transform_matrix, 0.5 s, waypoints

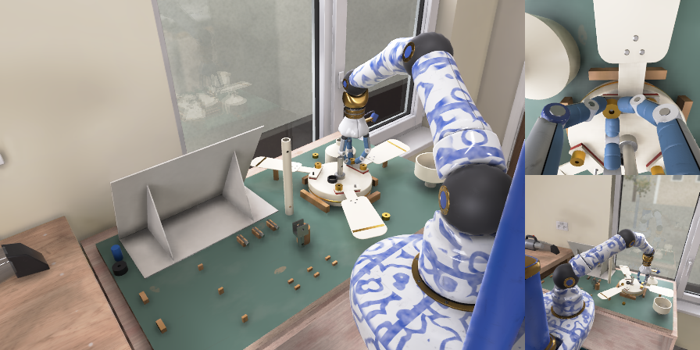R 581 -284 100, 0 0 -100, -86 51 0, 16, tips 0 -16 146, 13 8 145, -14 8 146. Base. Camera -174 554 733, 72 -47 -52, -58 -81 -8
matrix: -0.508 -0.862 -0.003 0.581 -0.862 0.508 0.003 -0.284 -0.002 0.004 -1.000 0.100; gripper: 0.016; thumb: 0.000 -0.016 0.146; index: 0.013 0.008 0.145; middle: -0.014 0.008 0.146
base: 0.000 0.000 0.000

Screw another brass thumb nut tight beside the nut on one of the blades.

matrix: -0.986 -0.167 0.002 0.581 -0.167 0.986 0.005 -0.284 -0.002 0.004 -1.000 0.101; gripper: 0.000; thumb: 0.000 0.000 0.138; index: -0.004 -0.002 0.134; middle: 0.005 -0.004 0.134
